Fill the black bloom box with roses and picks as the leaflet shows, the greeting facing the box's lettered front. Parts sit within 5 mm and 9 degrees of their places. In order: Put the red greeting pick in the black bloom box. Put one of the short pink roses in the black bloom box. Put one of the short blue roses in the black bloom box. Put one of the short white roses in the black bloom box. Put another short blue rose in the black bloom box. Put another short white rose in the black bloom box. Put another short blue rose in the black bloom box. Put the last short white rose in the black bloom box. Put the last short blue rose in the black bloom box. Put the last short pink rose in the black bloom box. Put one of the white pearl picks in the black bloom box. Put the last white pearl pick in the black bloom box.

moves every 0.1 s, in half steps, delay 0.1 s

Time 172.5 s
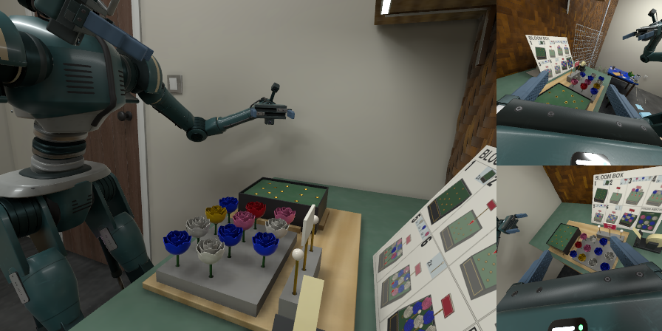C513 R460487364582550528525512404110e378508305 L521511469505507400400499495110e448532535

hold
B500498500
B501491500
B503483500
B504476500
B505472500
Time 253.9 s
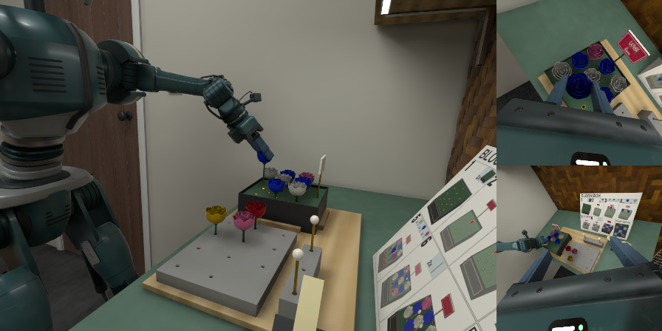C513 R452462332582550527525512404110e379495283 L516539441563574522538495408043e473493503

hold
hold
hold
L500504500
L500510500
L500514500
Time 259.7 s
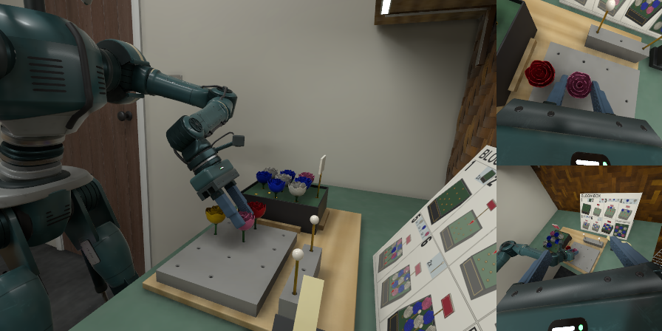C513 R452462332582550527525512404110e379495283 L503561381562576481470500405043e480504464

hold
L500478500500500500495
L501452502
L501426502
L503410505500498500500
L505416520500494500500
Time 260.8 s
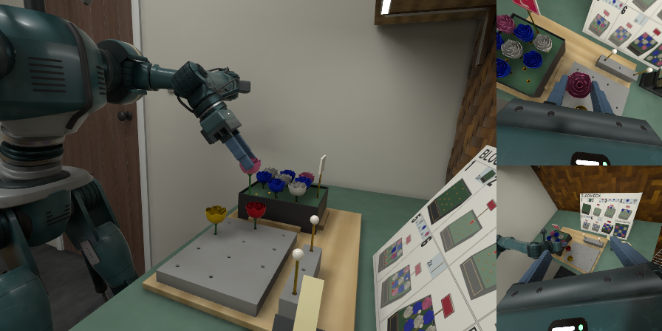C513 R452462332582550527525512404110e379495283 L505533395564577493490499401043e482491472

L515470583502464503500
L515472581502464503500
L514474575502464503500e495482537
L513480568501466502500e493468529
L510498563501470502500e493468532
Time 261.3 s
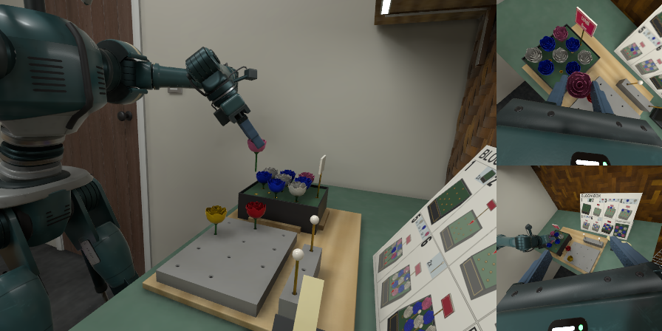C513 R452462332582550527525512404110e379495283 L509525417560578514523500403043e480487483

L509518557501476502500e492480527
L505554538501486502500e495506516
L501582518501494502500e498528505
L499576507
L500550500
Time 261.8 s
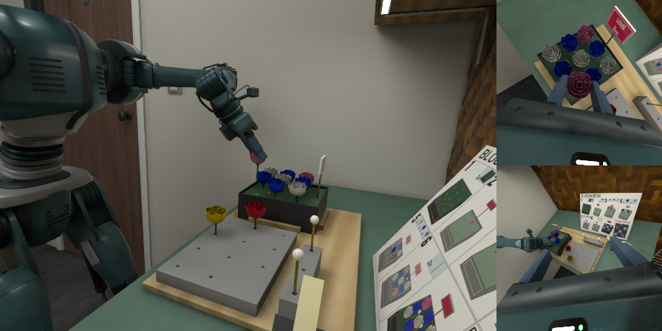C513 R452462332582550527525512404110e379495283 L511538428556579524538501408043e479485489

L499526498
L500508500500498500500
hold
hold
L500502500
L500506500
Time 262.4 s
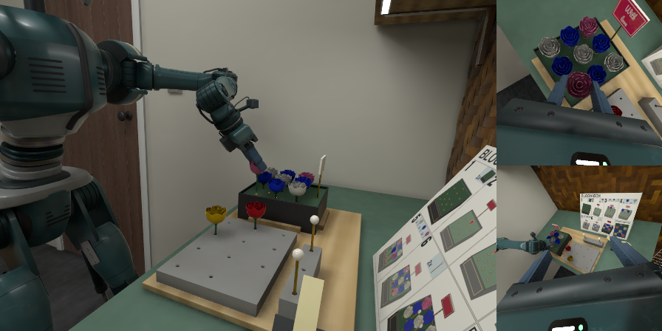C513 R452462332582550527525512404110e379495283 L511543428556579525539501408043e479489489

L500512500
L500516500
L500520500
L500524500
L500526500
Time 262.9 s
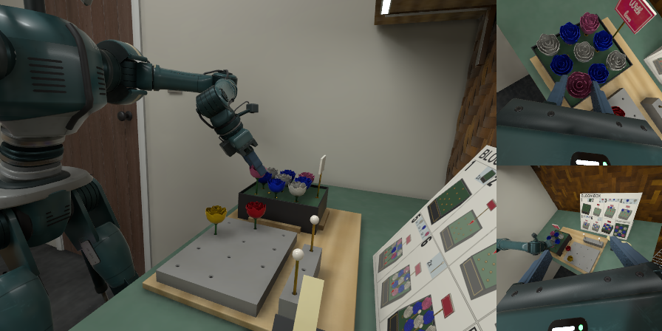C513 R452462332582550527525512404110e379495283 L511546428556579525539501408043e479491488

L500526500
L498522501
L500516500
L500510500
L500506500
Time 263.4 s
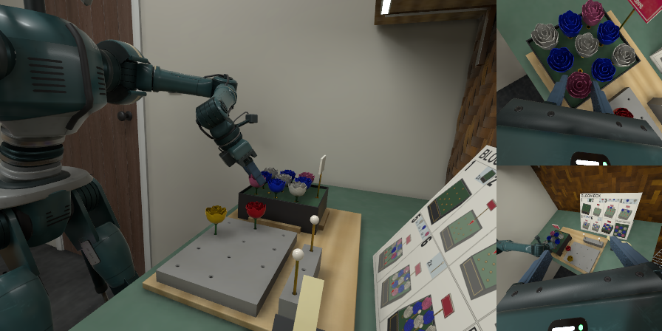C513 R452462332582550527525512404110e379495283 L511552428556579525539501408043e479494488

hold
hold
L498500501500500500510
L500500500500500500507
L500500500
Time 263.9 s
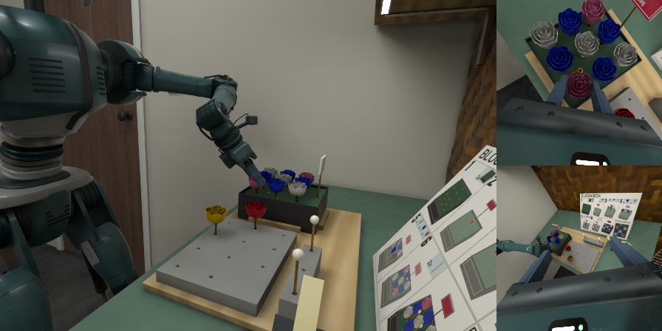C513 R452462332582550527525512404110e379495283 L511553428556579525539501408047e479494488

hold
L497496499
L494480497
L491462489
L497450465
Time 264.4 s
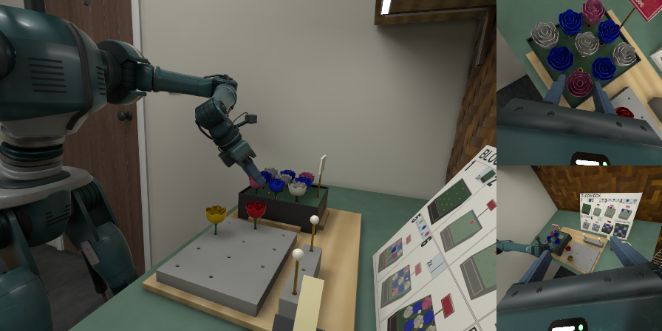C513 R452462332582550527525512404110e379495283 L510551427556579525539501408050e479493488

L504450445500504500500e512472452
L510470448501518497500
L513490458500530496484
L523500446498534497500
L531504425498536497500
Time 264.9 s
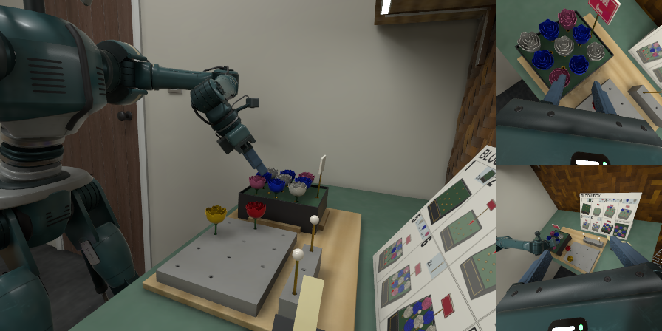C513 R452462332582550527525512404110e380495283 L511542416560578518527501404048e481488481

L535504416498536497500
L535504416498534497500
L534504417498534497500
L533504415498536497500
L535502414498536497500e499498462
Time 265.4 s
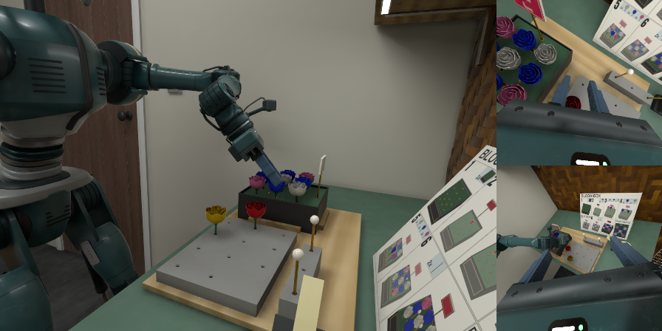C513 R452462332582550527525512404110e380495283 L521543394564576496494500400034e482489470

L535502416498536497500
L534504417498536497500
L531504421498534497500
L525502438498526497500
L518502458498518497500
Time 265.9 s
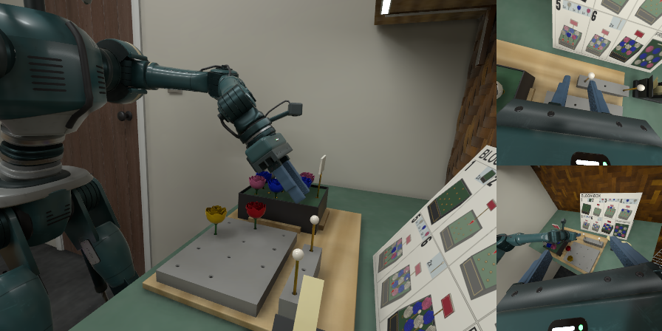C513 R452462332582550527525512404110e379495283 L530544371561575475462500408034e481490458

L509500479
hold
hold
hold
L503512496
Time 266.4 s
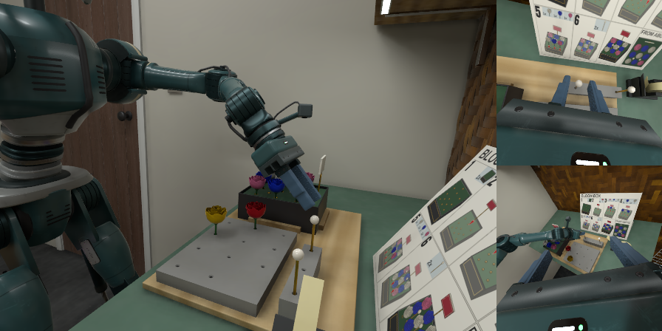C513 R452462332582550527525512404110e379495283 L532544365560574469455500411034e480491454

L505524493500502500500
L507530492
L506528494
L505522497
L503518498
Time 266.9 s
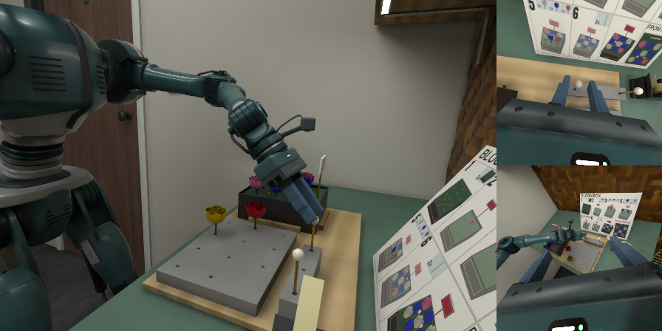C513 R452462332582550527525512404110e379495283 L534550364560574469454500411034e480495452

L503512498
L502506499
hold
hold
L500500500500500500479
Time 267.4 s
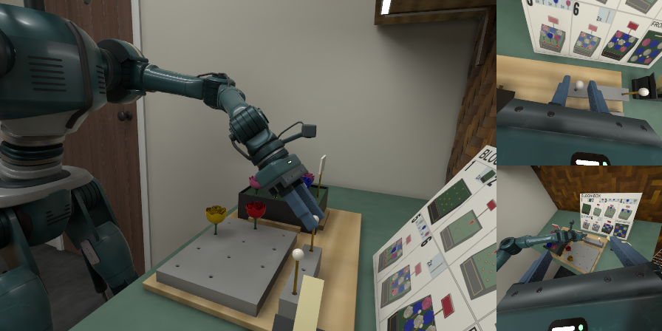C513 R452462332582550527525512404110e379495283 L534553363560574469454500411034e479496451

hold
hold
hold
hold
hold
L500500500500500500497
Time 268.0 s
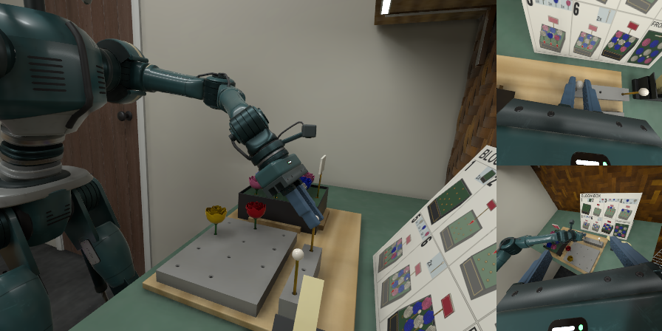C513 R452462332582550527525512404110e379495283 L534553363560574469454500411015e479496451

hold
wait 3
L500480500
L500456500
L502430499
L503412501e506450503
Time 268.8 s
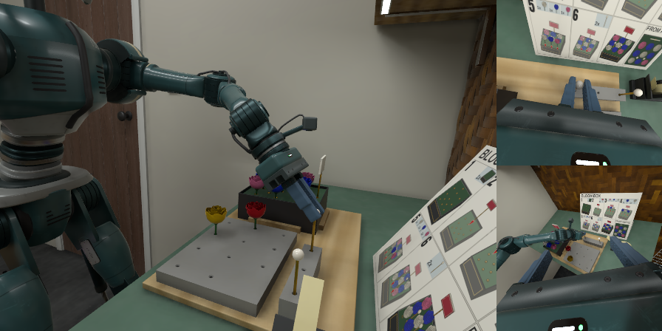C513 R452462332582550527525512404110e379495283 L534548363560574469454500411015e480494451

L503400501e505444509
L501400502e501448506
L499400507e500450509
L498404517500498500500e499452519
L496414541
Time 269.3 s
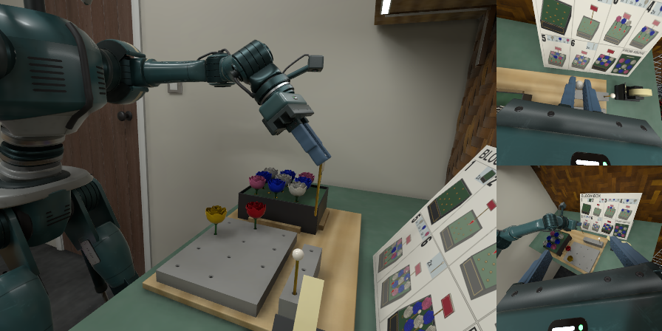C513 R452462332582550527525512404110e379495283 L534521364560574469454500411015e481480454

L493432566500496500500
L492454585500492500500
L491478594500488500500
L489492600500486500500
L489500603500488500500
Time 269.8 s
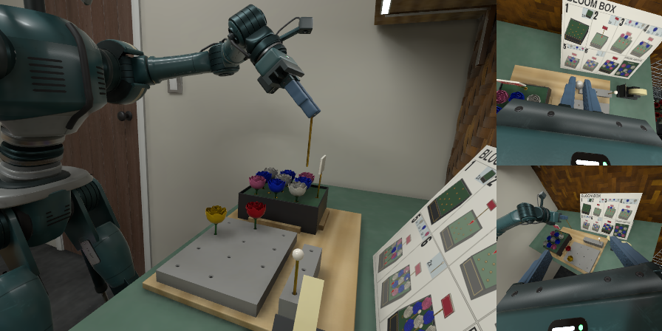C513 R452462332582550527525512404110e379495283 L532505383562573472459500409015e481472471

L489502603498490501500
L488502601498490501500e478502588
L489502600501490502500e472496585
L490502602501490502500
L489502603500488500500
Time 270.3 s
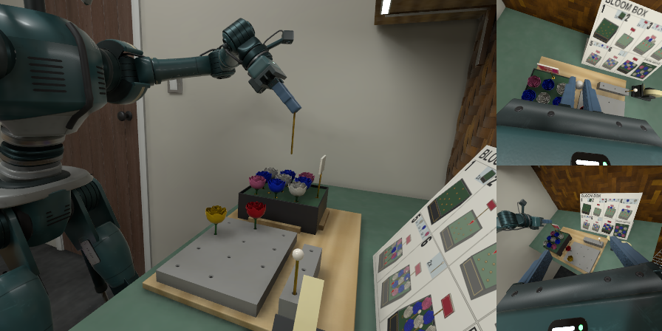C513 R452462332582550527525512404110e379495283 L529504411565573478469499405015e475472496

L488504601500488500500
L489516595500488500500
L490534588500490500500
L491560567500494500500
L495584540
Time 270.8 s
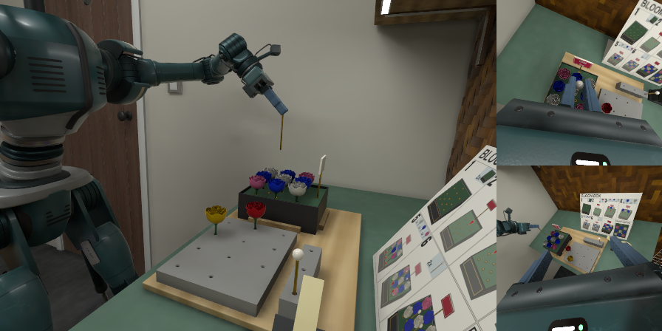C513 R452462332582550527525512404110e379495283 L526508438567572484479499402015e464477517

L496594518501498502500e491528512
L498592505e499520503
L498572501
L497548499
L499524498
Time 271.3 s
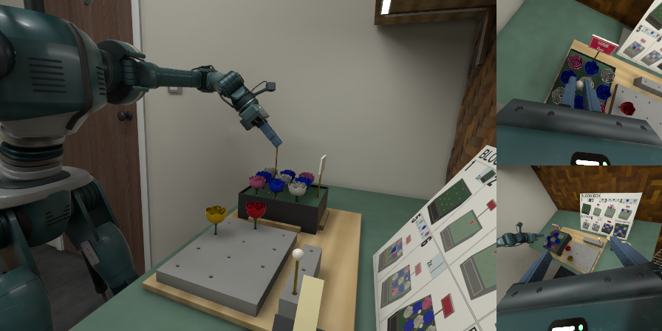C513 R452462332582550527525512404110e379495283 L525531444567573486480499402015e461484521

L500508500
hold
hold
L503504501
L505508502
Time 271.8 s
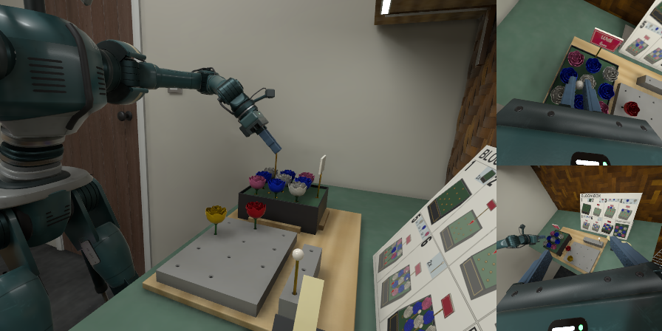C513 R452462332582550527525512404110e379495283 L525535444567573486480499402015e461485521

L503512501
L500516500
L500520500
L500524500
L500526500
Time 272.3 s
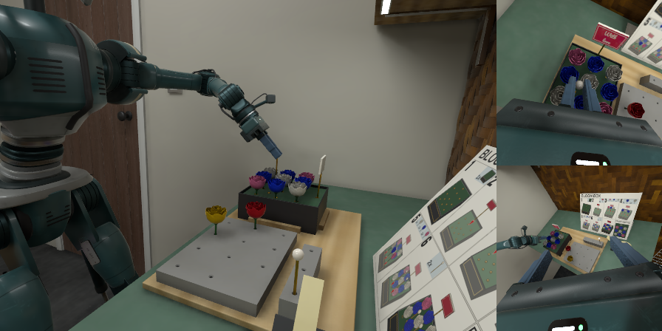C513 R452462332582550527525512404110e379495283 L526539444567573486481499402015e461487521

L500526500
L500522500
L500516500
L498510501
L500506500
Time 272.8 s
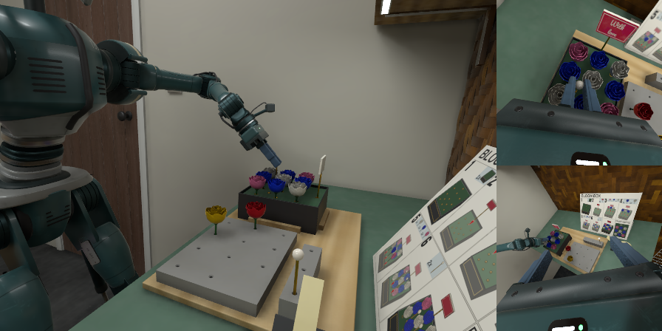C513 R452462332582550527525512404110e379495283 L526545444567573486480499402015e462489520

hold
hold
hold
hold
hold
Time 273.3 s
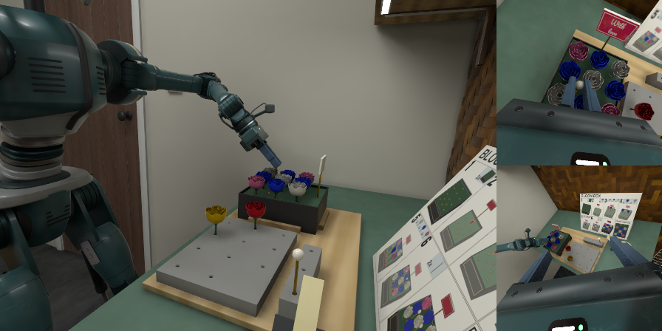C513 R452462332582550527525512404110e379495283 L526545444568572486480499402015e462489520

L500502500500500500513
hold
hold
hold
L497492499
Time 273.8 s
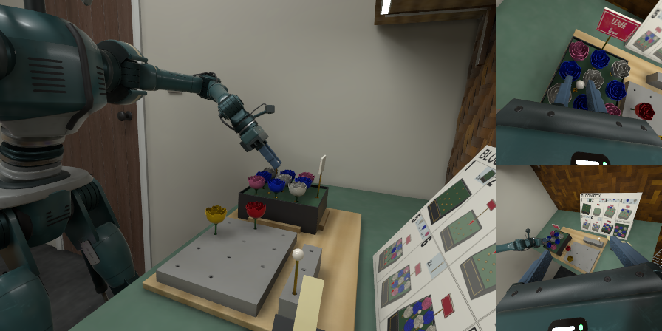C513 R452462332582550527525512404110e379495283 L526545444568572486481499402028e462490520

L491474500
L486458492
L481452462500502500500e516482484
L483458434500506500500e537480459
L491482414501512502500e546490442
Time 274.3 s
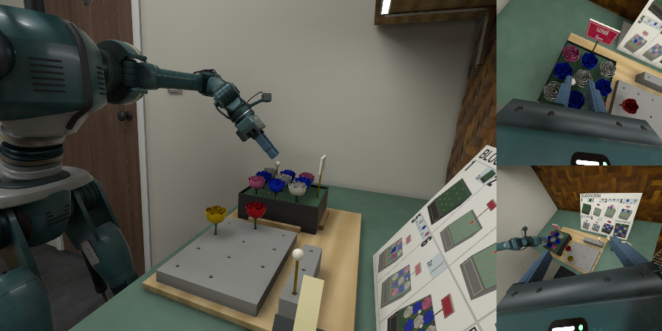C513 R452462332582550527525512404110e379495283 L522536438567572485479499402028e463487519

L496502403501514502506e549498431
L498510398500514500500
L498510394500514500500
L498510394500514500500
L498510394500514500500e532506409
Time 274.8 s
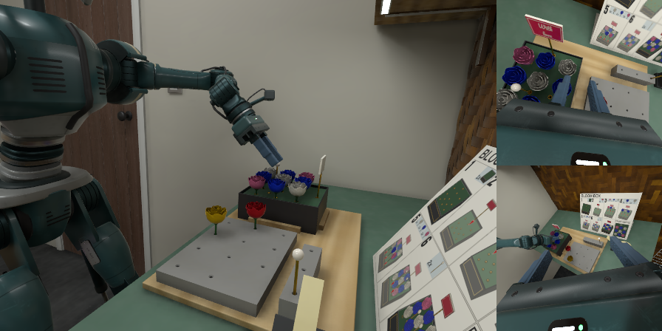C513 R452462332582550527525512404110e379495283 L521537410564573477467499406034e475487499

L499510393499512498500e525502410
L499510393499512498500
L498510394500514500500
L498510394500514500500
L498508394499514498500
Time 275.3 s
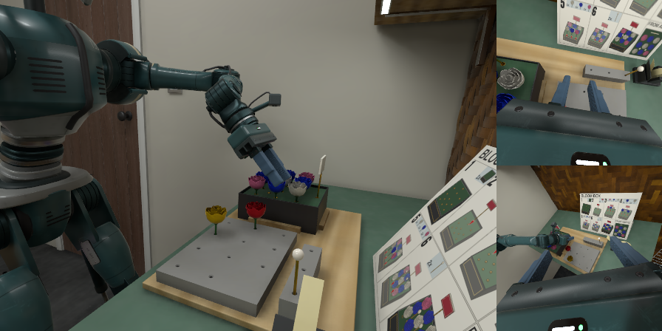C513 R452462332582551527525512404110e379495283 L521540380561573469455500411034e482489474

L499508393499514498500e494504407
L499510393500512500500
L499508393500512500500
L499508395499514498500
L501508403499512498500
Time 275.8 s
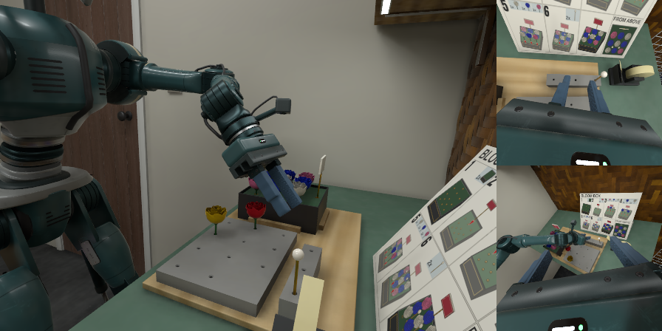C513 R452462332582551527525512404110e379495283 L520542350556574463445500417034e479491447

L500506427499508498500
L501504453499506498500
L502500478
hold
hold
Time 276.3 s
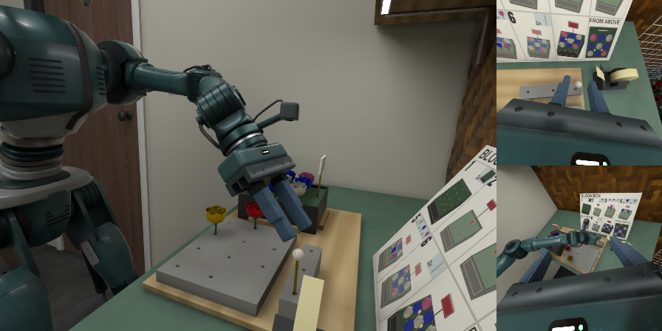C513 R452462332582550527525512404110e379495283 L520544336554573459440500420034e472494431

hold
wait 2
L503500501
hold
hold
L501514497
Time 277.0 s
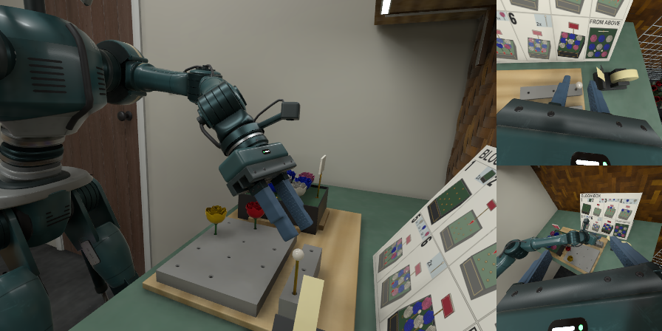C513 R452462332582550527525512404110e379495283 L521544336555573459440500420034e472494431

L502526495499500503500
L503530494
L505528493
L506524494
L503518498
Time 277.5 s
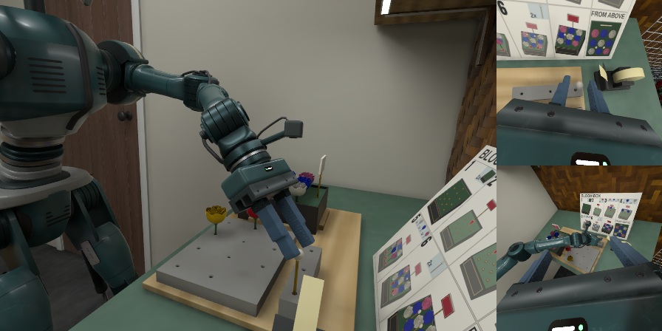C513 R452462332582550527525512404110e379495283 L522551334554574459440499420034e470498428

L502512499
L502506499
hold
hold
L501500502500500500479
